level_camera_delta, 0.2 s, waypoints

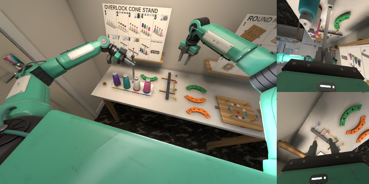R 308 396 549, -1 100 -1, 57 0 -82, 42. L -35 387 510, 84 49 -24, 27 1 96, 11. Base. Camera 586, 0 81 58, 100 0 0

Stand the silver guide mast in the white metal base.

R500500500 L500506500500500500489 B500500500
